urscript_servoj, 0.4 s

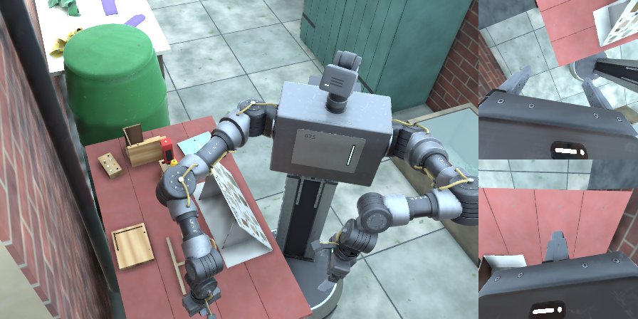R joints 94 30 -115 75 -68 9 90, 605 -308 169, 1 0 -100, 73 -69 1, 0. L joints 117 15 -104 103 -61 23 -86, 500 33 378, 0 -26 -97, -100 0 0, 101. Torso joints 836. Base. Camera 1172 -138 1576, -65 -9 -75, -18 98 4
servoj([1.6425, 0.5203, -2.0126, 1.3089, -1.1877, 0.1540, 1.5644]) # right
rq_move(255) # right
servoj([2.0333, 0.2632, -1.8187, 1.7917, -1.0695, 0.4033, -1.5089]) # left
rq_move(22) # left
set_torso([0.836])
set_base([0.000, 0.000, 0.0000])

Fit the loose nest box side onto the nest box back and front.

servoj([1.6503, 0.5484, -2.0325, 1.3419, -1.1748, 0.1474, 1.4715]) # right
rq_move(162) # right
servoj([1.9858, 0.3128, -1.8018, 1.8364, -1.0390, 0.3744, -1.4482]) # left
rq_move(114) # left
set_base([0.000, 0.000, 0.0004])
